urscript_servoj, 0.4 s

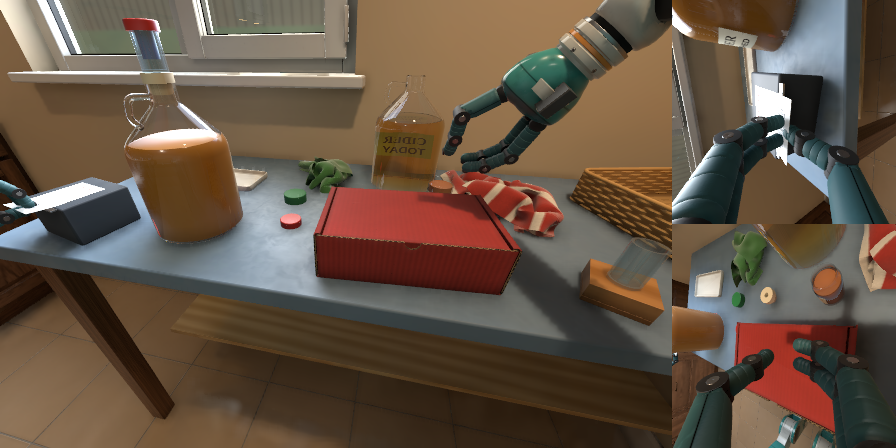R joints 59 20 -6 75 52 -91 110, 619 -86 166, 27 55 -80, 18 -84 -51, 20, tips 0 -20 145, 12 18 147, -12 17 146. L joints -5 66 9 77 -61 34 118, 462 607 82, 83 -19 -52, -51 11 -85, 0, tips 0 8 144, 12 -7 147, -12 -7 146. Torso joints 472. Base. Head 12 32. Camera 196 18 286, 83 17 -53, 21 -98 0
servoj([1.0295, 0.3413, -0.1006, 1.3154, 0.8996, -1.5845, 1.9195]) # right
rq_move(214) # right
set_thumb([0.000, -0.020, 0.145]) # right
set_index([0.012, 0.018, 0.147]) # right
set_middle([-0.012, 0.017, 0.146]) # right
servoj([-0.0805, 1.1434, 0.1558, 1.3422, -1.0692, 0.5905, 2.0668]) # left
rq_move(255) # left
set_thumb([0.000, 0.008, 0.144]) # left
set_index([0.012, -0.007, 0.147]) # left
set_middle([-0.012, -0.007, 0.146]) # left
set_torso([0.472])
set_base([0.000, 0.000, 0.0000])
set_head([0.2074, 0.5561])

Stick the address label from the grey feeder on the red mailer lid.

servoj([1.0302, 0.3415, -0.1005, 1.3168, 0.8995, -1.5853, 1.9203]) # right
rq_move(215) # right
set_thumb([0.000, -0.019, 0.145]) # right
set_middle([-0.012, 0.018, 0.146]) # right
servoj([-0.0871, 1.1671, 0.1554, 1.3568, -1.0679, 0.5861, 2.0927]) # left
set_thumb([0.000, -0.002, 0.139]) # left
set_index([0.012, 0.003, 0.142]) # left
set_middle([-0.012, 0.001, 0.143]) # left
set_base([0.000, 0.000, -0.0001])
